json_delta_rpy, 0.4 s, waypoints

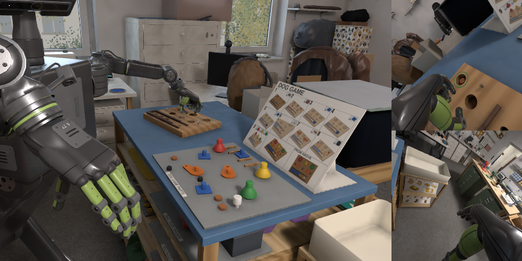R 375 -316 258, 0 0 -100, 100 0 0, 96, tips 15 -12 123, 21 106 124, 4 106 125, -13 107 122, -28 104 102. L 230 736 59, 0 0 -100, -79 -61 0, 19, tips 17 -23 106, 17 -71 108, 7 -43 74, -10 -40 66, -21 -39 60. Base. Camera 594 -638 526, -22 91 -36, 97 25 4

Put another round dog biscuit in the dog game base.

{"right": {"position": {"x": 0.0, "y": 0.0, "z": 0.2}}, "left": {"position": {"x": 11.9, "y": -105.4, "z": 0.7}, "rotation": {"roll": -0.3, "pitch": 0.1, "yaw": -26.2}, "thumb": {"thumb_x": -0.1, "thumb_y": 0.0, "thumb_z": 0.0}, "index": {"index_x": 0.0, "index_y": -0.1, "index_z": 0.0}, "middle": {"middle_x": 0.0, "middle_y": -0.3, "middle_z": -0.3}, "ring": {"ring_x": 0.0, "ring_y": 0.0, "ring_z": -0.5}, "little": {"little_x": -0.3, "little_y": 0.0, "little_z": -0.3}}, "base": {"forward": 0.0, "left": 0.1, "turn_left": 0.0}}
